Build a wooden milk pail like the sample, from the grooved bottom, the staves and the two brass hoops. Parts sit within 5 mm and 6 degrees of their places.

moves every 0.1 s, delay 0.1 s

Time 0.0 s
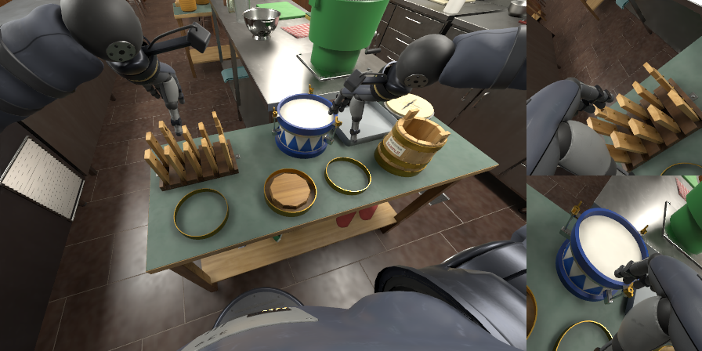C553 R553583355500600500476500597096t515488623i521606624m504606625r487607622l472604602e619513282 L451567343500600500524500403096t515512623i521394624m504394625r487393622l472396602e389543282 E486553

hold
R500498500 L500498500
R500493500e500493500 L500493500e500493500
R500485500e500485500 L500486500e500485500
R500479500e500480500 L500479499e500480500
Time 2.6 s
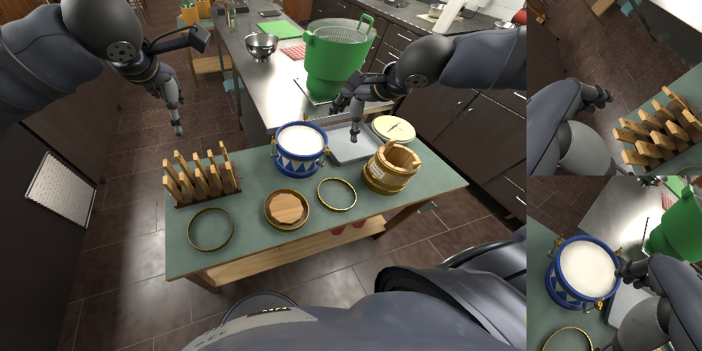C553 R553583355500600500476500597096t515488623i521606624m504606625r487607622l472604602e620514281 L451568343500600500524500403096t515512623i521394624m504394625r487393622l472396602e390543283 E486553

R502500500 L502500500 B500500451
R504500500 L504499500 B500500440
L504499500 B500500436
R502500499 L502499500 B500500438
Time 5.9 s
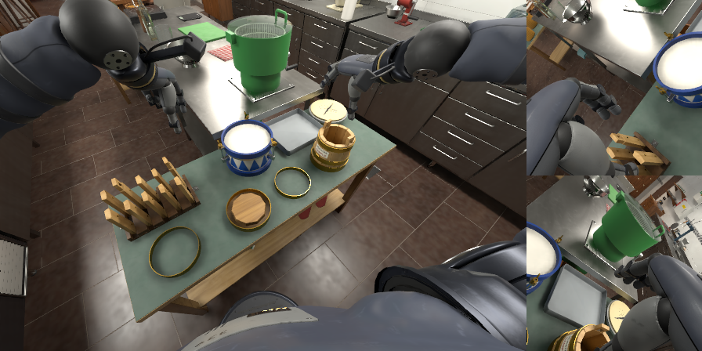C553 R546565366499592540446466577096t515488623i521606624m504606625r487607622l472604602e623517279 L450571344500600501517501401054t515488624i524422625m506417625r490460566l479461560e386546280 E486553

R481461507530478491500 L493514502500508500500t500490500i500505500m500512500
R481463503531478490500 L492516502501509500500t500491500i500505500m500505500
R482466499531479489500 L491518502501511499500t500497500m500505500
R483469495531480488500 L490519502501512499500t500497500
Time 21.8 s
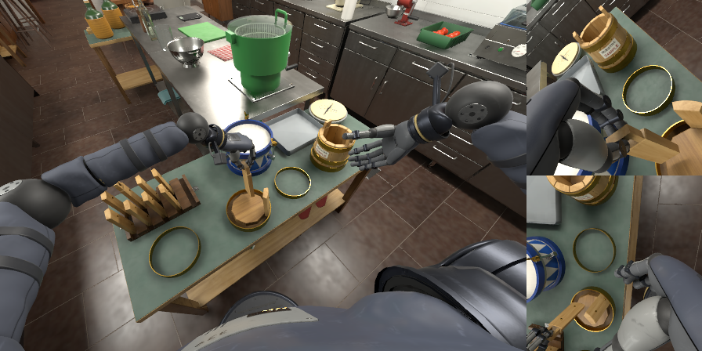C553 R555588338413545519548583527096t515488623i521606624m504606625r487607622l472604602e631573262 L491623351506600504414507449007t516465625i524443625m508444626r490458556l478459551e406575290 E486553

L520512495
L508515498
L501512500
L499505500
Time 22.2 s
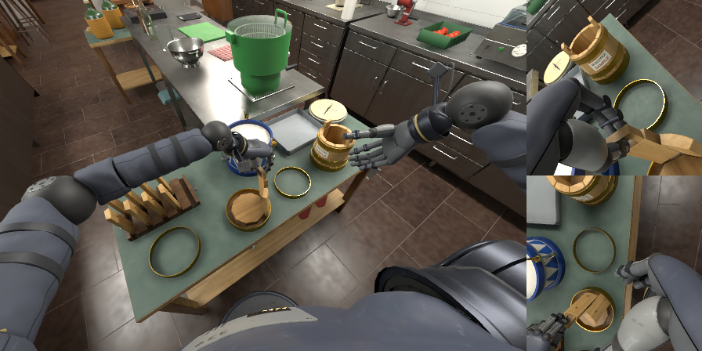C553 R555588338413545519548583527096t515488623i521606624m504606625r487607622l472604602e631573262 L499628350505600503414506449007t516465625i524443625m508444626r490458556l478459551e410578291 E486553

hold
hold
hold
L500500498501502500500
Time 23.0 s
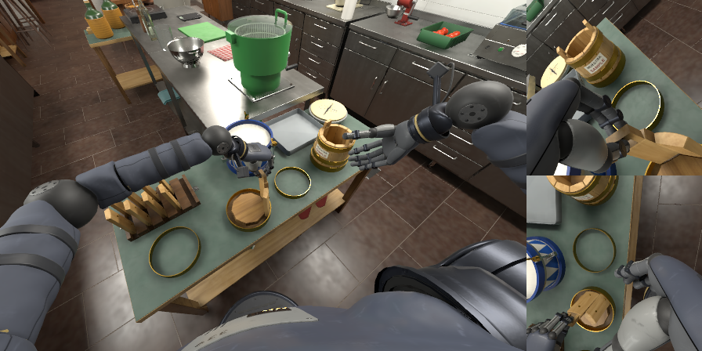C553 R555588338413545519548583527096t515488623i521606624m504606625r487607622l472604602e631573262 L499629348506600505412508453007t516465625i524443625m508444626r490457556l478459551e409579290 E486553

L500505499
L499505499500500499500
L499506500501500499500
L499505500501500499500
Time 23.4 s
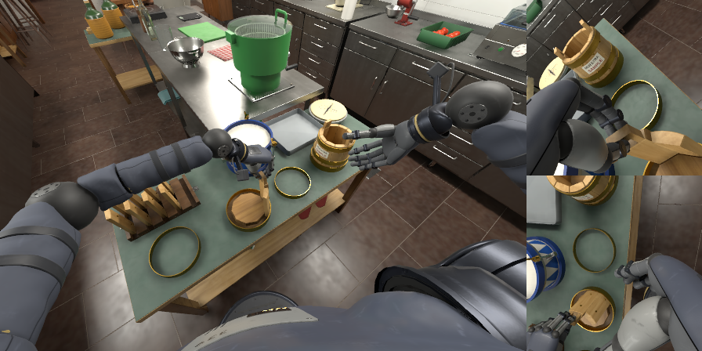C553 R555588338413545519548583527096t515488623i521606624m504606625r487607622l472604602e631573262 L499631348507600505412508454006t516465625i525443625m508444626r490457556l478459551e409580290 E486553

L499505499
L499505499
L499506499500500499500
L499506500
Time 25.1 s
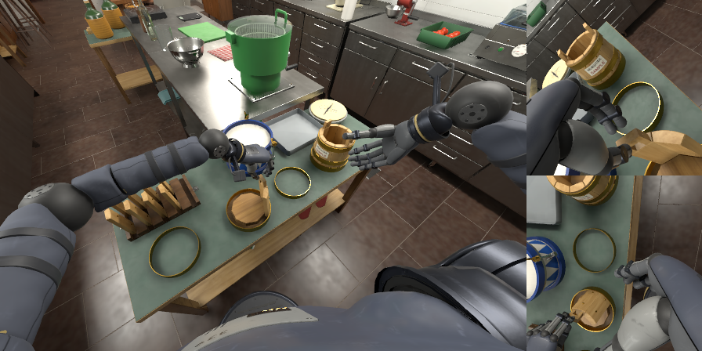C553 R555588338413545519548583527096t515488623i521606624m504606625r487607622l472604602e631573262 L497627347508599506412510454026t515474625i525434625m508433626r490459558l478460553e406578289 E486553

L462500498499499500500i499498500l500501503
L447506498499498500500m499500500l500500502
L439508497499498500500r500500502e463497473
L436508497499498500500r500500502l501500502
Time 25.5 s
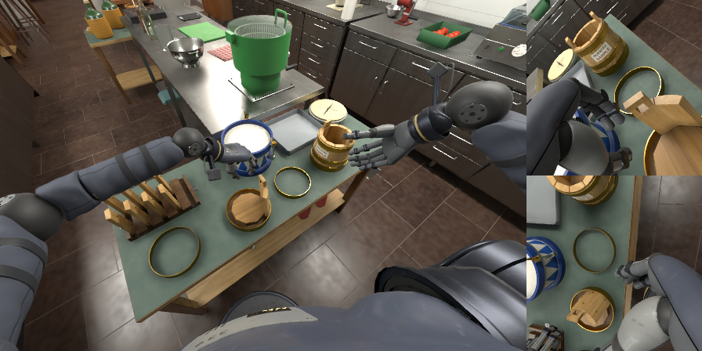C553 R555587338413544519548583527096t515488623i521606624m504606625r487607622l472604602e631573262 L477629346508600506413510451028t515475624i524432625m506432625r490460563l478460556e393578280 E486553

L436507497499498501500r500500502
L437508497499497501500r500500502l500500502
L437508497r500500502l500500502
L436508497499498500500e479496473
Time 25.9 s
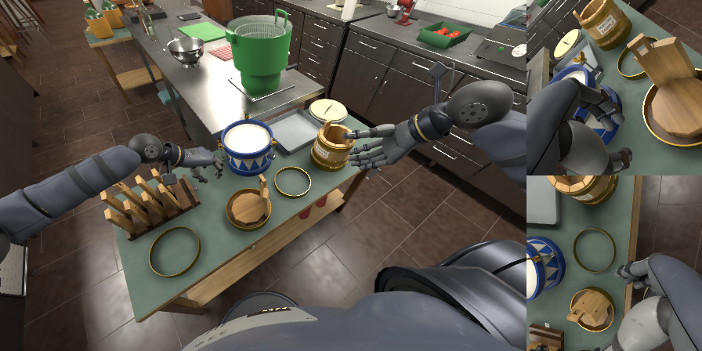C553 R555587338413544519548583527096t515488623i521606624m504606625r487607622l472604602e631573262 L449632345507600505415509448028t515475624i524432625m506432625r490460565l478461559e380577267 E486553

L436508497499497501500
L436507498499497501500
L439508497499498501500
L448508498
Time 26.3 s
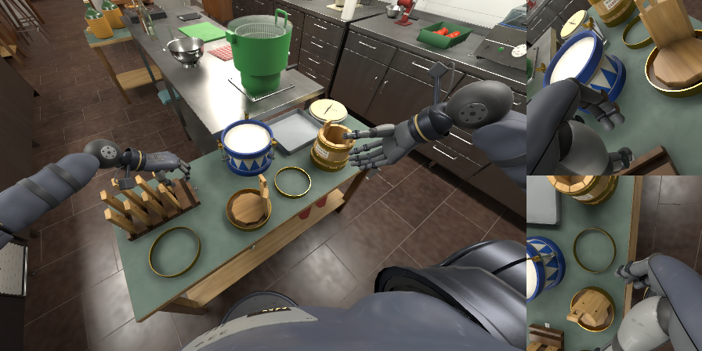C553 R555587338413545519548583527096t515488623i521606624m504606625r487607622l472604602e632573262 L422635344506600504417507445028t515475624i524432625m506432625r490460566l478461559e374576257 E486553

L460509499500498500500
L476516499
L490522499e502504501
L499522500e504506504
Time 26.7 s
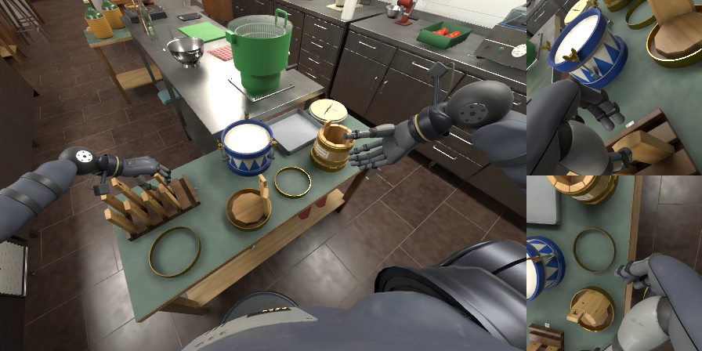C553 R555587338413545519548583527096t515488623i521606624m504606625r487607622l472604602e632573262 L410642343507600504418508444028t515475624i524432625m506432625r490460566l478461559e374578255 E486553

L500517501500500501500
L500511500
hold
hold
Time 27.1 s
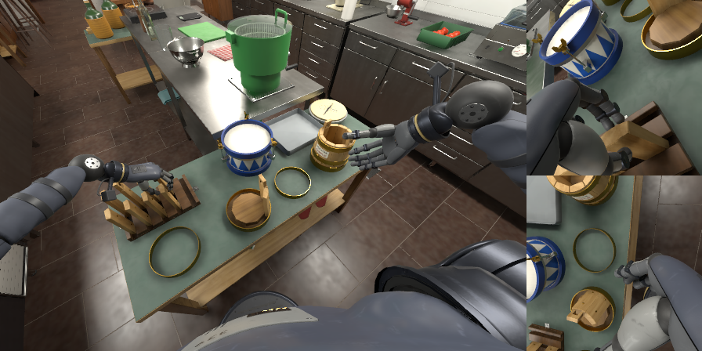C553 R555587338413545519548583527096t515488623i521606624m504606625r487607622l472604602e631573262 L410647344506600504418507444028t515475624i524432625m506432625r490460566l478461559e375580255 E486553

hold
Lt500497501i500505500m500505500
hold
Lt500496500i500505500m500505500
Lt500495500i500505500m500505500
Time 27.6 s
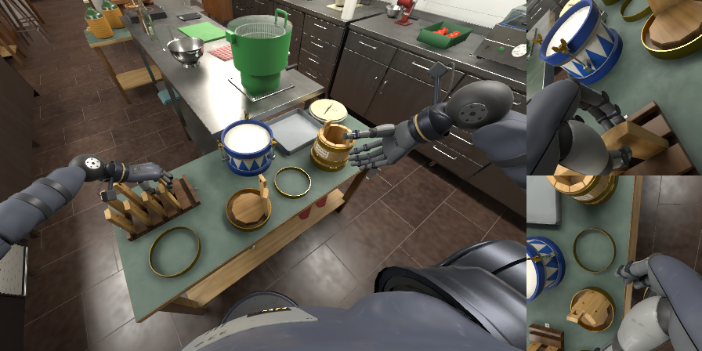C553 R555587338413545519548583527096t515488623i521606624m504606625r487607622l472604602e631573262 L410647344506600504418507444020t515472625i524437625m506437625r490460566l478461559e375580255 E486553

Lt500495500i500505500m500505500
Lt500496500i500505500m500505500
Lt500498499i500501499m500501499
Lt501490497i499504498m500504498r500500499l501500499
Lt502481493i498508497m499507496r500500497l501500497
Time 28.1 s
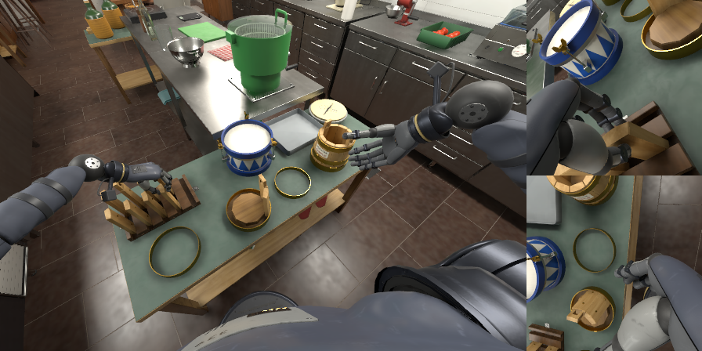C553 R555587338413545519548583527096t515488623i521606624m504606625r487607622l472604602e631573262 L410647344506600504418507444015t515470625i524440625m506440625r490460566l478461559e375580255 E486553

Lt502476491i498511496m499510495
L501495500t502478492r500500497
L501488500i498512496m500511495r500500497l501500498
L502478500500499500500l501499498
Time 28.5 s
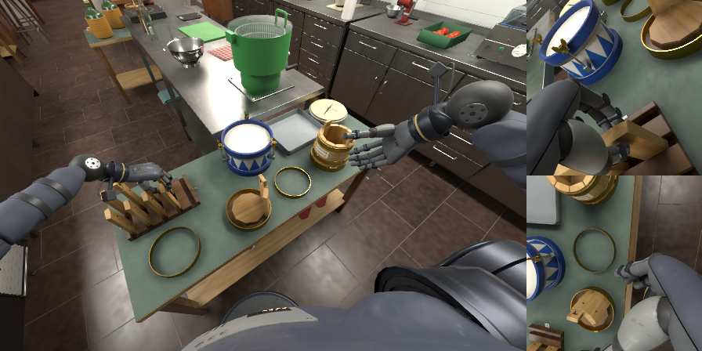C553 R555587338413545519548583527096t515488623i521606624m504606625r487607622l472604602e632573262 L410646344506600504418507444012t515468624i523440625m506441625r490460563l479461557e374579255 E486553

L506470500500497500500r500500497l500499498
L518472503500492500500l500500498
L534483506500484500500i499511496r500499497l500500498
L545493508500479500500
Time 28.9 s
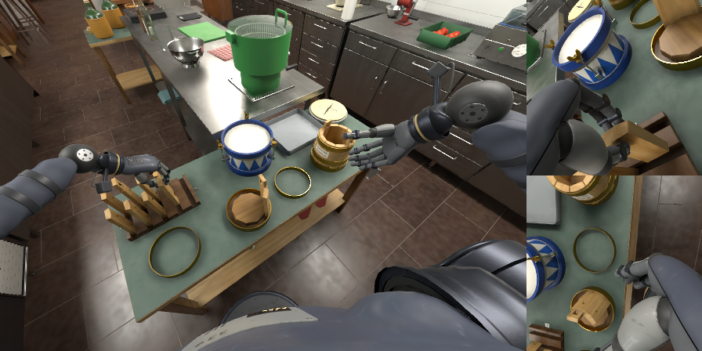C553 R555587338413545519548583527096t515488623i521606624m504606625r487607622l472604602e632573262 L416635345505600504423507436012t515468624i523441625m507441625r490460560l479460554e373575255 E486553

L550498508500478500500m499510496r500499498l500499498
L551499508500478499500e514515515
L554499508500475499500r500499498e523529518
L557499509500472500500e531532525
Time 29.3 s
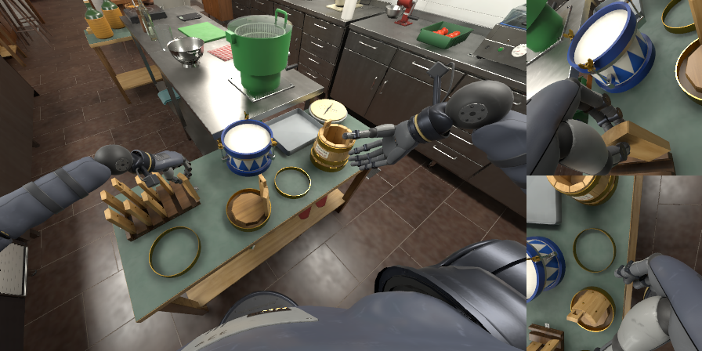C553 R555588338413545519548583527096t515488623i521606624m504606625r487607622l472604602e631573262 L437634348504600505447506415012t515468624i524441625m506441625r490459557l478459552e378581261 E486553

L560498511501471500500
L562498512501470500500
L562498512500471500500
L559499511500472500500
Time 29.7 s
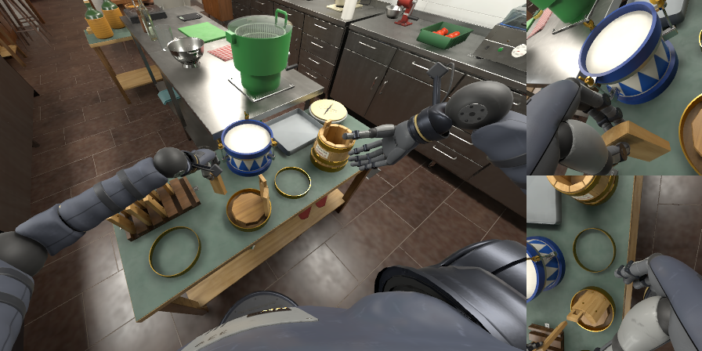C553 R555588338413545519548583527096t515488623i521606624m504606625r487607622l472604602e632573262 L463634352502600507487507401012t515468624i524441625m506441625r490458556l478459551e399593276 E486553

L548502508500477501500e556509529
L534507505500483501500e541501521
L518512503501490501500e524502510
L506516501e510505501
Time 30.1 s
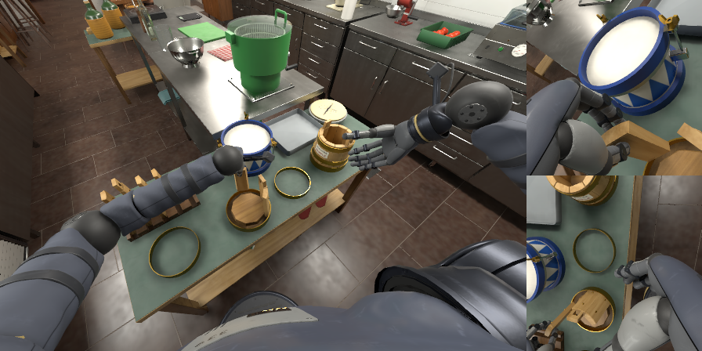C553 R555588338413545519548583527096t515488623i521606624m504606625r487607622l472604602e631573262 L481635356499600507517507402012t515468624i524441625m506441625r490458556l478459551e417596285 E486553

L500512500
L499505500
L500501499
hold
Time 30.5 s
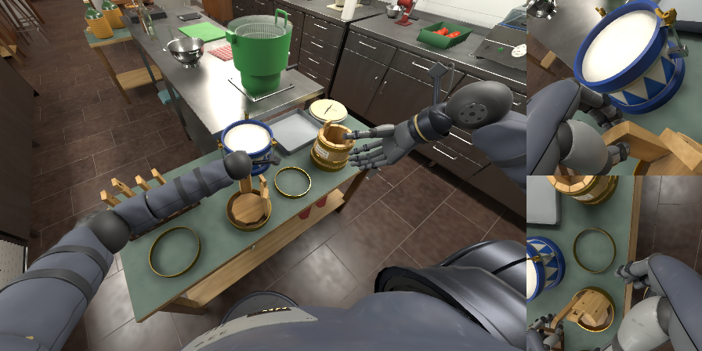C553 R555588338413545519548583527096t515488623i521606624m504606625r487607622l472604602e632573262 L482639356499600508519508402012t515468624i524441625m506441625r490458556l478459551e419597285 E486553

hold
L498501501499499499500
L497502502498497499500
L498504501
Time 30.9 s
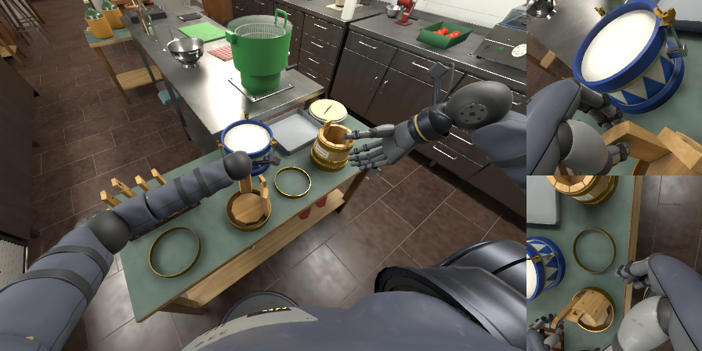C553 R555588338413545519548583527096t515488623i521606624m504606625r487607622l472604602e631573262 L482640356499600507520507402012t515468624i524441625m506441625r490458556l478459551e419597285 E486553

L499505500
L500505500
L500505500501500500500
L501505499
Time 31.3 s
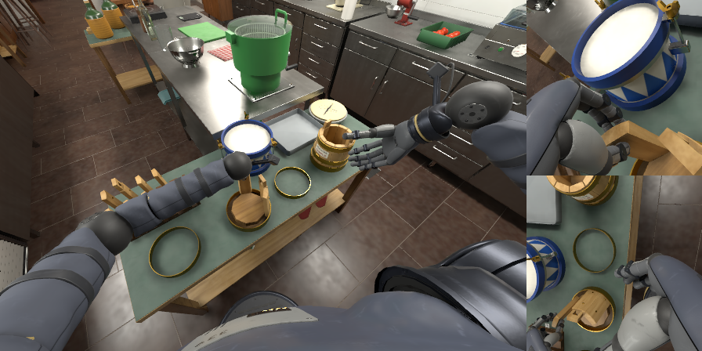C553 R555588338413545519548583527096t515488623i521606624m504606625r487607622l472604602e631573262 L481642356499600506521506402012t515468624i524441625m506441625r490458556l478459551e419598284 E486553

L500506499501500500500
L500505499501500500500
L500505499
L500506499501500500500
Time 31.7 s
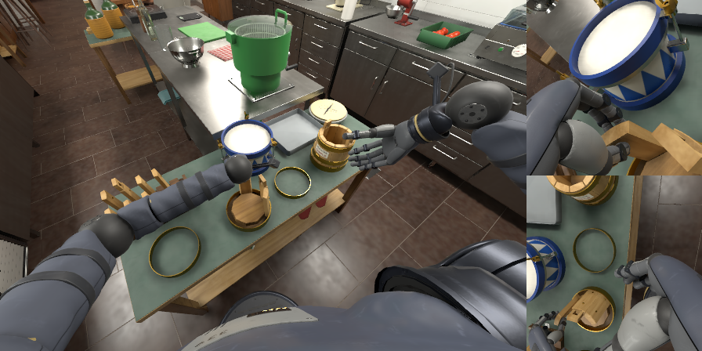C553 R555588338413545519548583527096t515488623i521606624m504606625r487607622l472604602e631573262 L482644356499600507521507403012t515468624i524441625m506441625r490458556l478459551e419599283 E486553

L500506499
L500505499
hold
L499499500
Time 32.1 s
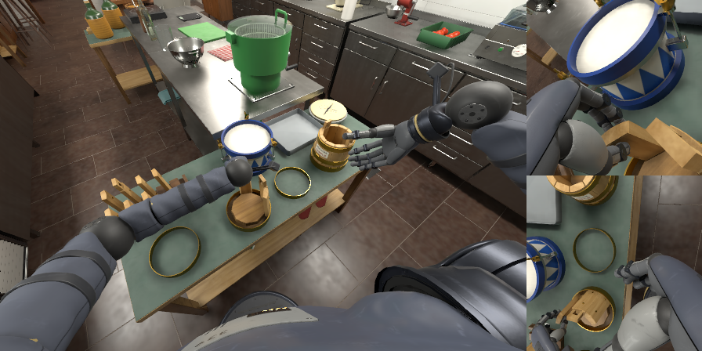C553 R555588338413545519548583527096t515488623i521606624m504606625r487607622l472604602e631573262 L482646356499600509521508403012t515468624i524441625m506441625r490458556l478459551e419600283 E486553

hold
hold
L500500500
hold
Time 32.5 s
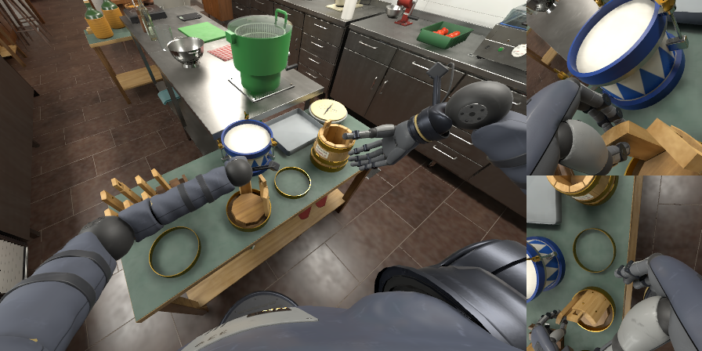C553 R555588338413545519548583527096t515488623i521606624m504606625r487607622l472604602e631573262 L482646356499600508521508403012t515468624i524441625m506441625r490458556l478459551e419600282 E486553

hold
Lt501486496i498507498m500507497r500499500
Lt500497499i500502499m500502499r500499500
Lt500501500i500499500m500499500r500501500
Lt500502500i500498500m500497500r500501500
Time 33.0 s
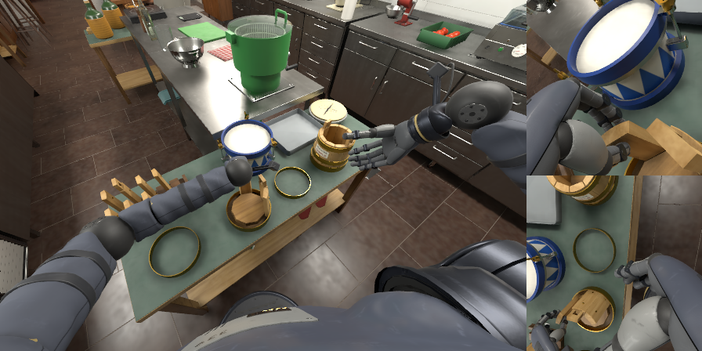C553 R555588338413545519548583527096t515488623i521606624m504606625r487607622l472604602e631573262 L482646356499600508521508403014t515469624i524440625m507440625r490457556l478459551e419600283 E486553

Lt500503500i500496500m500496500
Lt500505500i500494500m500493500r500500501l500500501
Li500494500r500501504
Ll500502505
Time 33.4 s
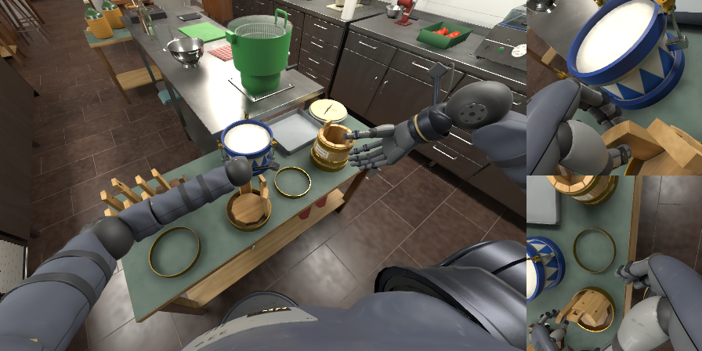C553 R555588338413545519548583527096t515488623i521606624m504606625r487607622l472604602e631573262 L482646356499600508521508403023t515473624i524435625m507434625r490459557l478459552e419600283 E486553

Lr500501507l500501504
hold
Ll501500502
Lr500500502
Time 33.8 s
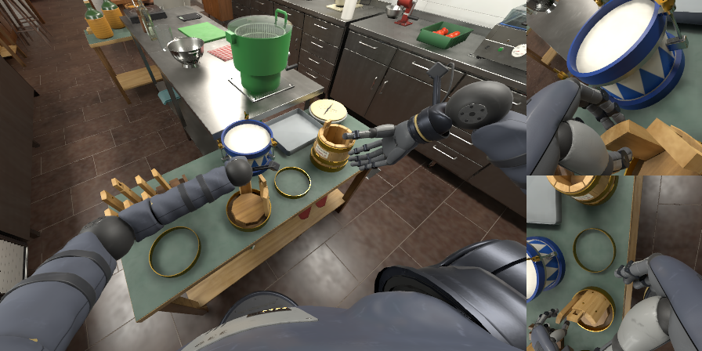C553 R555588338413545519548583527096t515488623i521606624m504606625r487607622l472604602e631573262 L482646356499600508521508403028t515475624i524432625m507432625r490460564l478460556e419600283 E486553

L500497500l500500502
L500491500l500500502
L499485500
L496480500500501500500
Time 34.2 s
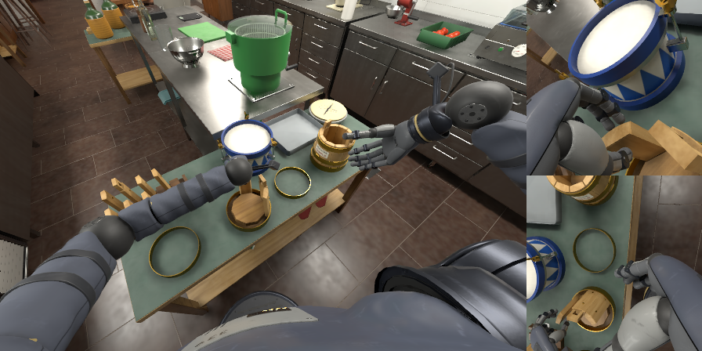C553 R555588338413545519548583527096t515488623i521606624m504606625r487607622l472604602e631573262 L482644356499600508521508403028t515475624i524432625m507432625r491460565l478460558e419599283 E486553

L490480500500504500500
L477488501500509500500
L462496502500515500500
L448500503499520500500e448483479
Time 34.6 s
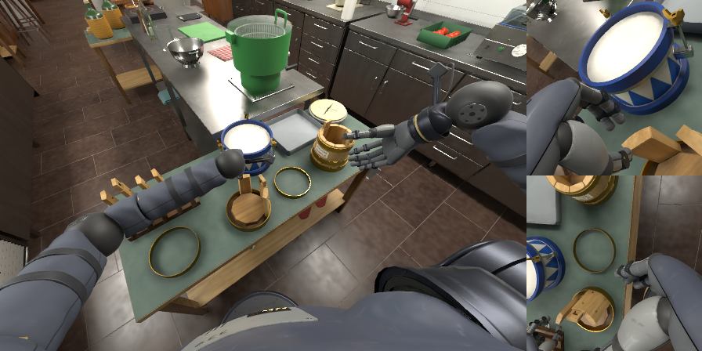C553 R555588338413544519548583527096t515488623i521606624m504606625r487607622l472604602e631573262 L475637356500600508512508401028t515475624i524432625m507432625r491460565l479460559e408595280 E486553

L440500503499524500500e445477475
L437499503500525500500e448474473
L438499503500525500500
L441499503500524500500
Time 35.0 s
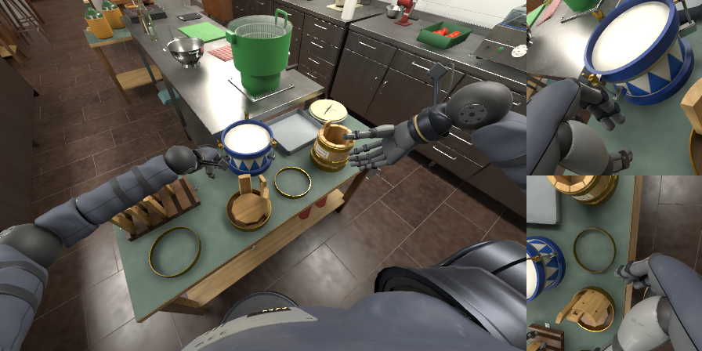C553 R555588338413545519548583527096t515488623i521606624m504606625r487607622l472604602e632573262 L450637358502600507477507403028t515475624i524432625m506432625r491460565l479460559e387585270 E486553

L444499503500523500500
L446499503499522500500
L447499504499522500500
L447500504500522500500
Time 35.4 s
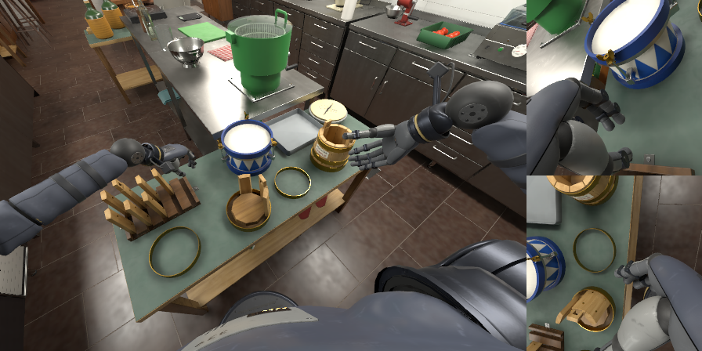C553 R555587338413545519548583527096t515488623i521606624m504606625r487607622l472604602e631573262 L425637359503600505446506416028t515475624i524432625m506432625r491460565l479460559e379578265 E486553

L444500503500523500500
L449501502500522500500
L460502502500518500500
L474508501500512500500
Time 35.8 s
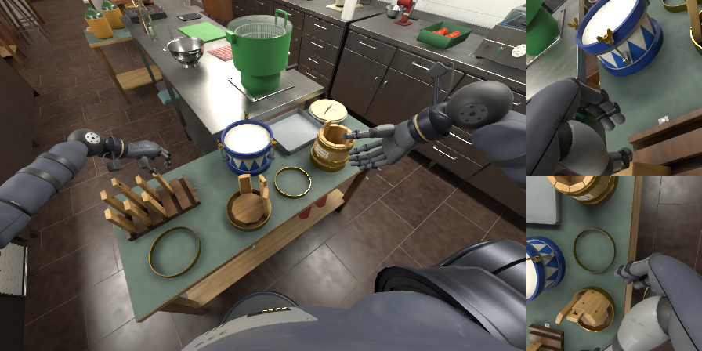C553 R555587338413545519548583527096t515488623i521606624m504606625r487607622l472604602e632573262 L403637360506600504423507437028t515475624i524432625m506432625r491460565l479460559e383579269 E486553

L488517501500506501500
L496522500500502501500
L499521500
L499514500
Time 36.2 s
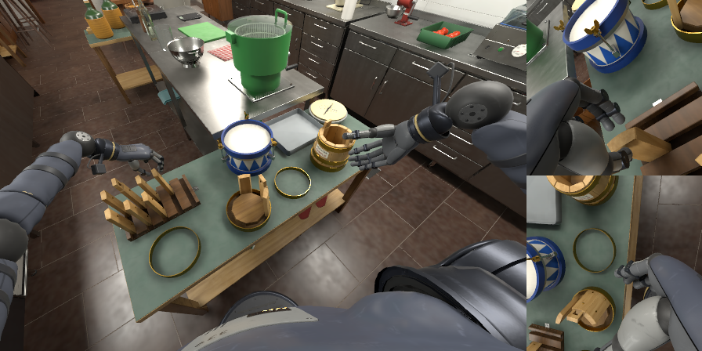C553 R555588338413545519548583527096t515488623i521606624m504606625r487607622l472604602e631573262 L398644361506600503418507443028t515475624i524432625m506432625r491460565l479460559e388581273 E486553

L500506500
hold
hold
Lt500496500i500504500m500505500
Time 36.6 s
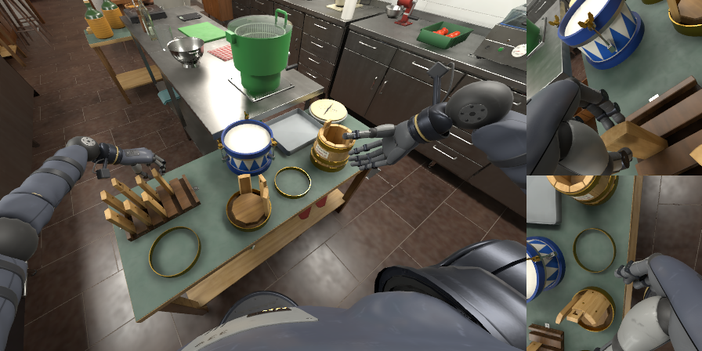C553 R555587338413545519548583527096t515488623i521606624m504606625r487607622l472604602e631573262 L398647361506600504418507443028t515475624i524432625m506432625r491460565l479460559e388582273 E486553

Lt500495500i500505500
Li500505500m500505500
Lt500496500i500506500m500505500
Lt500496500i500505500m500505500
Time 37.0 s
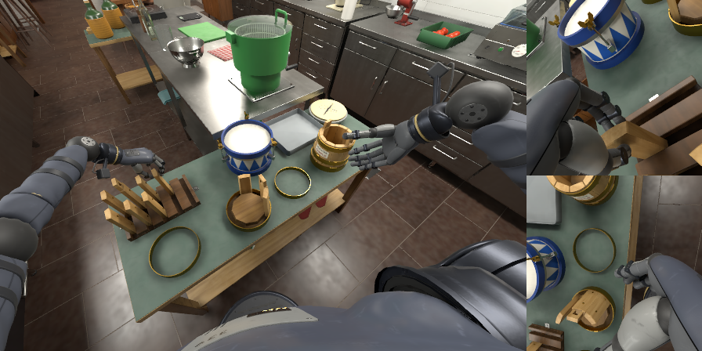C553 R555587338413545519548583527096t515488623i521606624m504606625r487607622l472604602e631573262 L398647361505600504418507443017t515470624i524438626m506438626r491460565l479460559e388582273 E486553

Li500506500m500506500
Lt500497499i499502499m500502499
Lt501487496i498505498m499505497r500500498l500500499
Lt502478492i498508496m499508495r500500497l500500497
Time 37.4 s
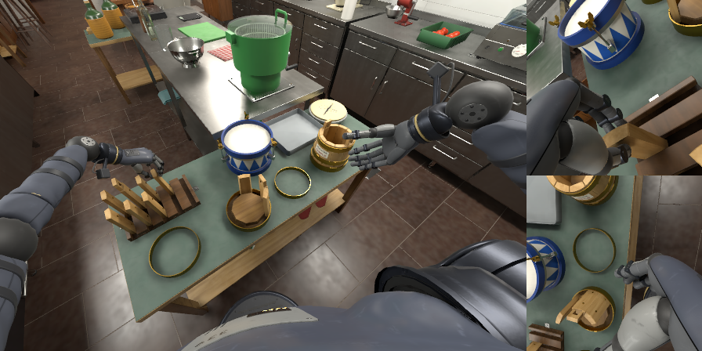C553 R555587338413545519548583527096t515488623i521606624m504606625r487607622l472604602e631573262 L398647361505600504418506443014t515470624i524441625m506440625r491460565l479460559e388582273 E486553

Lt502477492i498510496m499510495l501500497
L500498500i498512496r500500497
L500491500r500500497l501499498
L500482500l500500498
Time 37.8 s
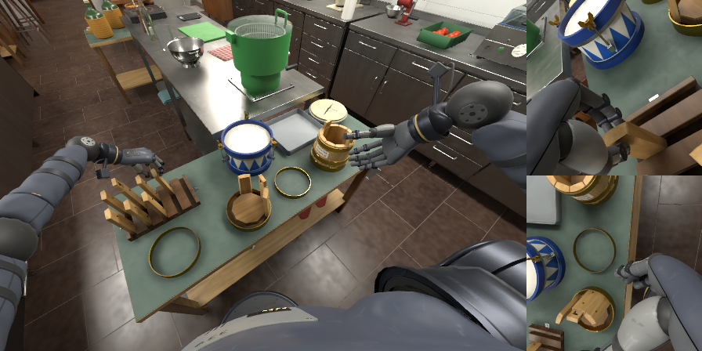C553 R555587338413545519548583527096t515488623i521606624m504606625r487607622l472604602e631573262 L398645361505600503418506443012t515468624i523441625m506441625r491460561l479460556e388582273 E486553

L502472499r499500497l500500498
L507465499500499500500l500500498e485483492
L522468499500497500500r500499497l500499498
L538474499500494499500
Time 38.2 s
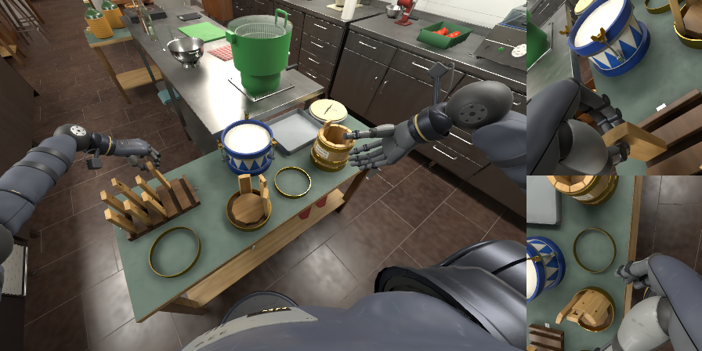C553 R555588338413545519548583527096t515488623i521606624m504606625r487607622l472604602e632573262 L402633361505600504419506441012t515468624i523441625m506441625r490460558l479460553e382576270 E486553

L551476498500492499500
L557474499500491500500r499499499l500499499
L560473498500491500500
L561474498501490499500e501486508
